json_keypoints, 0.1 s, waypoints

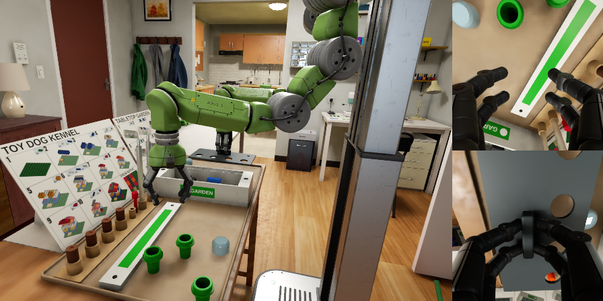R 430 -200 102, 0 0 -100, 2 100 0, 8, tips 18 -11 145, 18 13 145, -18 12 145, -18 -12 145. L 437 346 127, 0 0 -100, 87 49 0, 51, tips 18 34 147, 18 -34 147, -18 -33 146, -18 34 146. Base. Camera 140 927 453, 23 -93 -29, -97 -25 3
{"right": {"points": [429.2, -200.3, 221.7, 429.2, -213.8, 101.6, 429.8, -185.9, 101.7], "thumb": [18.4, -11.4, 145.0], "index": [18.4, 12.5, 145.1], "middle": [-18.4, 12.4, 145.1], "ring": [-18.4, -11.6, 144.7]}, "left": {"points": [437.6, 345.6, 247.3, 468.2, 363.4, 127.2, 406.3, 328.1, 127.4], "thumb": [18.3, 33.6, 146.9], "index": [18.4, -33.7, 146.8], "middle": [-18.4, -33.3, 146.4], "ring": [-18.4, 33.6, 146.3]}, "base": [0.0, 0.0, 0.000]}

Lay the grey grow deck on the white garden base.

{"right": {"points": [435.9, -103.5, 241.2, 435.7, -113.9, 121.2, 436.4, -93.9, 121.1], "thumb": [18.4, 18.4, 126.2], "index": [18.4, -29.9, 114.4], "middle": [-18.4, -29.9, 114.4], "ring": [-18.4, 29.3, 115.7]}, "left": {"points": [437.7, 345.1, 247.0, 469.1, 362.6, 127.1, 407.2, 327.6, 127.0], "thumb": [18.3, 34.1, 146.9], "index": [18.4, -34.2, 146.4], "middle": [-18.4, -32.5, 146.2], "ring": [-18.4, 33.3, 146.3]}, "base": [0.2, 0.0, 0.000]}
